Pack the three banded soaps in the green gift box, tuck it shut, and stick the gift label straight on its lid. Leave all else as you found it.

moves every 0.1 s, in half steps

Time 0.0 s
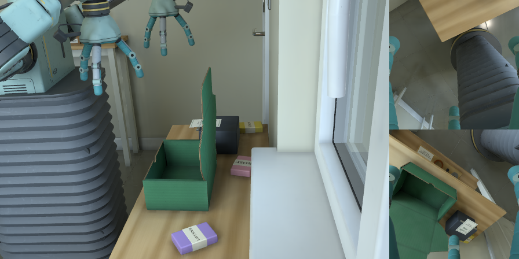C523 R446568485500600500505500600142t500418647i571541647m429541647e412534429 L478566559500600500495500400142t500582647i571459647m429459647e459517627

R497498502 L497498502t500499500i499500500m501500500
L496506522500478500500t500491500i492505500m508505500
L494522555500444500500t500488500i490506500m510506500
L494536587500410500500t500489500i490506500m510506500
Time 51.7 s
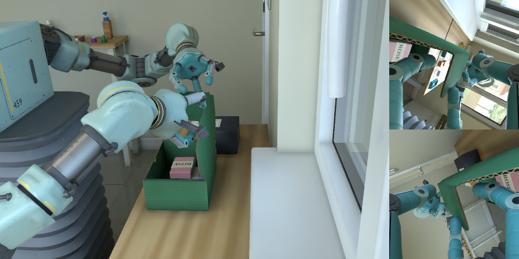C523 R495581450537539584419559508056t500465646i532517647m469521647e421587363 L501581495514539409580441487056t500536647i531482647m469481647e451593593

R508460401512498537500m502499500 L535460592500502540500
R512472393491488517500m501498500 L542472598513512515500
R520484397472474504500m499497500 L549486593528526496500
R537504410452458495500 L561504579543542484500
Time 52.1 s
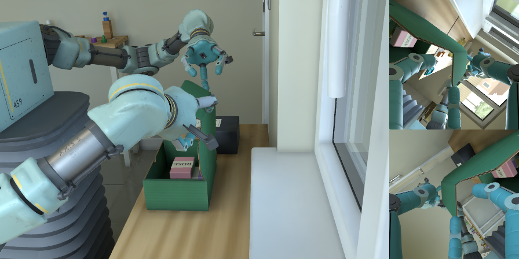C523 R497577435527544586411545505055t500465646i531518647m470519647e422579360 L507577508504544410588455482056t500536647i531482647m469482647e453584596

R548514421439446491500 L568516564555554475500
R541514444448452493500 L555514545549548477500
R524506465464468496500 L534506526
R507500484482484497500
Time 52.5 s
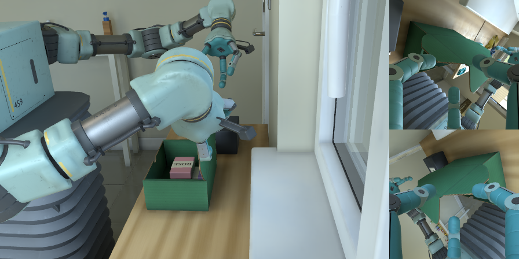C523 R504580426510563577415546474055t500465646i531518647m469518647e433564365 L515580516490563423576455453056t500536647i531482647m469482647e462567590

L500496506508506496500
L496496502
L498498500
hold
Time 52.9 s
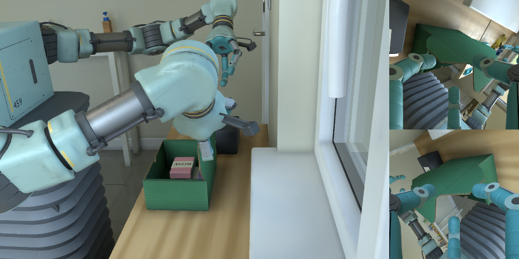C523 R504580424508567574417545468055t500465646i531518647m469518647e434563366 L516580517489567427573455448056t500536647i531482647m469482647e463565590

hold
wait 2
L496498498
hold
hold
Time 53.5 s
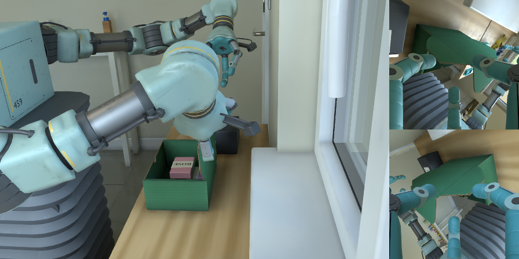C523 R504580424508567574417545468055t500465646i531518647m469518647e434563366 L516580517489567427573455448056t500536647i531482647m469482647e463566590

R493512514500500504500 L489512483500500504500
R490526529500500508500 L480526467500500508500
R491542547 L477542451
R497552558 L481550441
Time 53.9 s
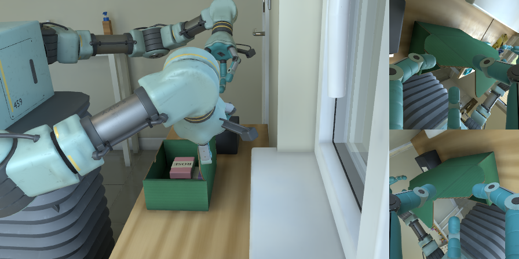C523 R503584428506567574415542468055t500465646i531518647m469518647e434565367 L514584513487567427574458448056t500536647i531482647m469482647e463568588

R503556562500502504500 L487554439500498504500
R505554560500506508500 L491552440500496508500
R504542544501514520500 L494542456505486520500
R502528528502524534500 L495528474508476534500
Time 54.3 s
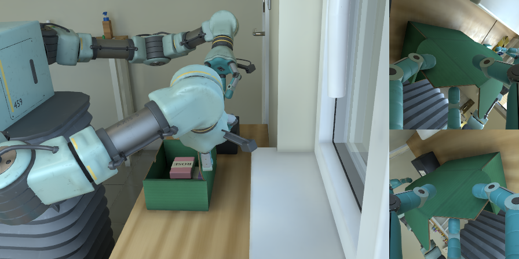C523 R504592436504567574412538471055t500465646i531518647m469518647e437570370 L513592504485567427578462450056t500536647i531482647m469482647e465574584

R497516512503536546500 L493518490511464545500
R490510505505544550500 L488510499511456549500
R482506501505550550500 L482506503511450549500e490524505
R476504501505554548500 L476504505509446546500
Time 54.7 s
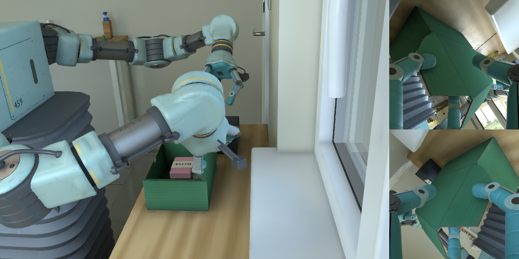C523 R503594437504567574401514492055t500465646i531517647m469518647e437572371 L511594504485567427593486467056t500536647i531483647m469482647e464575584

R472504504506558542500 L472504504506442540500
R470502508506564536500 L468502502504438534500m500500499
R468502510508568528500i499502500 L466502498500434530500m500501499
R469500512507566524500i499503500m500498500e452540473 L468502496499434524500
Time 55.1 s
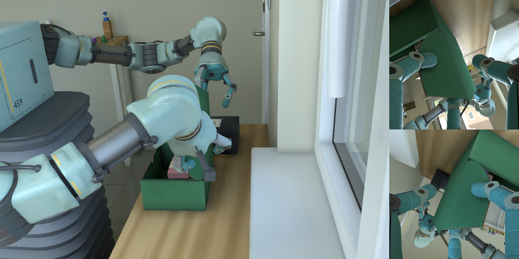C523 R500595438513567573402498520055t500465646i532515647m469519647e431576366 L508595504494567426600502494056t500536647i532484647m469481647e460581588

R475500511507550516500 L474500495497448518500i498497500
Ri498504499m500497499 Lm500502500
Li498496500
Ri497505500 Lm500502500
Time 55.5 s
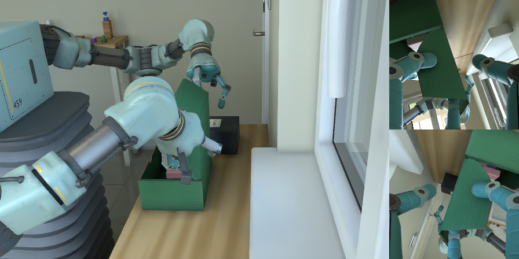C523 R497596439524566571409491540055t500465646i532516646m469518646e426580363 L506595504506566425598509516056t500536647i532484646m469481647e456585592

Li498496500m500503500
Rm501498500 Li498496500
Li498495500
R496496502500504502500 L496498498500496500500
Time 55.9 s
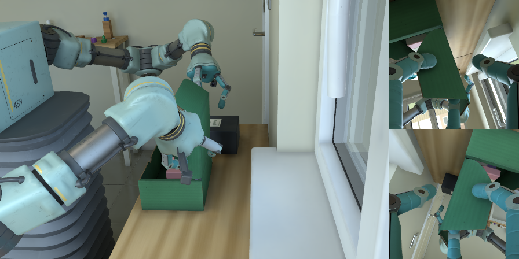C523 R498596439524566571409491540055t500465646i531517646m469518646e426580363 L506595504506566425598510516056t500536647i531483646m469482647e456585592

R490498507504520504500i497504500 L488498497498480504500
R483500513506540508500 L478500493494462508500
R475502519514554507500m501498500 L469502488489446511500i498496501
R473502526520560503500 L467502484482440509500
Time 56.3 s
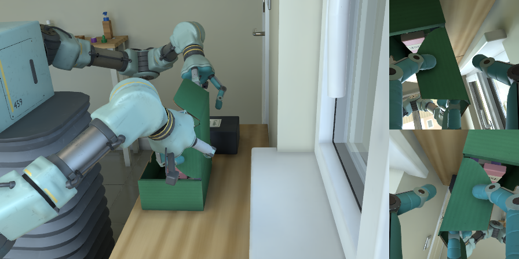C523 R496596440535565567418486556055t500465646i531518646m469518647e423582362 L503596503517565426593513533056t500536647i530482646m468483647e453588594

R476502529528560496500i498503501 L469502480472440506500
R480502533533556490500m502498500 L473502475466444502500
R486502529533544488500 L479502477466456498500
R489500521526530491500 L485500483474470497500m502502499
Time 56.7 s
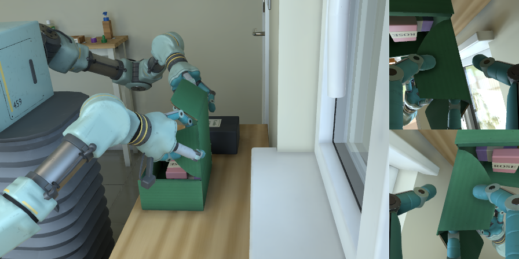C523 R494597444554555564434480572055t500465646i530519647m469517647e416591361 L500596500535555425582520553056t500536647i530481647m468483647e446598595

R494494506506508494500i499501500 L494494496492492494500
R498490492486488495500 L500490508512510491500i499498500m502502499
R501486482467472490500 L507486520527528482500m502502499
R503484474457460482500m502499499 L509484526534538472500i499499499m502502499
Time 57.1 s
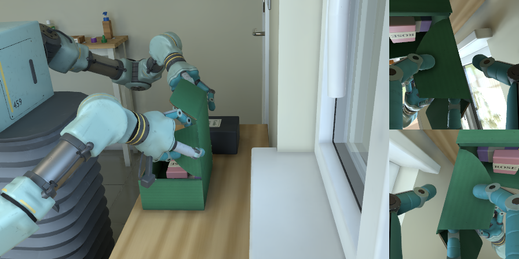C523 R494596444555554563433484572055t500465646i531519647m469517647e415590361 L500596500538554425583516554056t500536647i531480647m469483646e445598596

R502478472462456468500 L510478528528544460500
R500472472476458457500i499500500 L508472528511544453500m502501500
R503468474500464458500 L509468526490536459500i499500500m501500500
R504466472522476467500m499501500 L511466523470526474500
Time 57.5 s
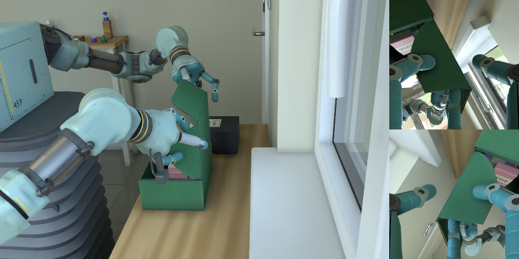C523 R494592440551553568417509555054t500465646i530519647m471517646e414585358 L502592504532553421594492533055t500536647i530481646m470484646e446592600

R513466475542488492500 L517468521458510502500i500501500m500499500
R519472475553500517500i500499499 L525472517454500531500m499499500
R527478482553508547500m499501500 L529478510461492558500i501501500
R527486488546510566500i501499500 L530486504474490574500
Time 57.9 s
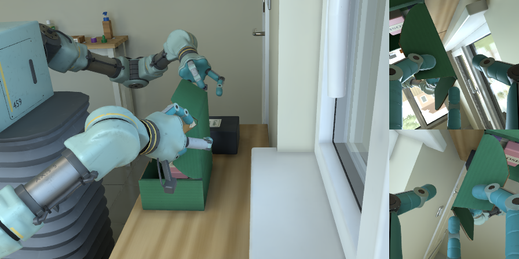C523 R497588437546539580417488554054t500465646i530518646m469518646e411589358 L505588506525538411594512532055t500536647i531482646m470483646e442597600

R522490495531508556500 L522490499486492563500
hold
hold
L498496500
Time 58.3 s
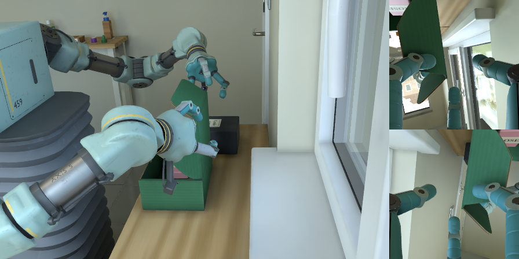C523 R499587436541539582423466554055t500465646i531518647m469518646e415589360 L508587506519539410588534533055t500536647i531482646m470483646e446595597

R496496502500500502500 L496496500500500502500
hold
hold
R495498512498498508500 L490498493504500508500
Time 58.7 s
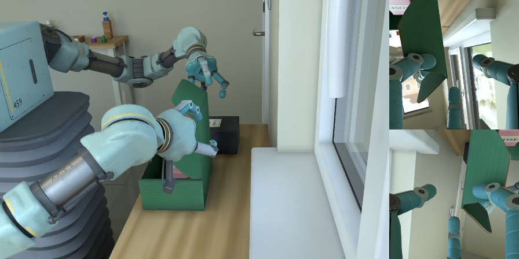C523 R499587437540540582423466554055t500465646i531518647m469518646e416588360 L508587506518540410588535533055t500536647i531482646m470483646e446595597

R489500523497498516500 L483498485507502516500
R488498535497496522500 L479498475509502522500
R490498539495496526500 L480498469511504523500
R494498542495496522500 L484498463511504521500
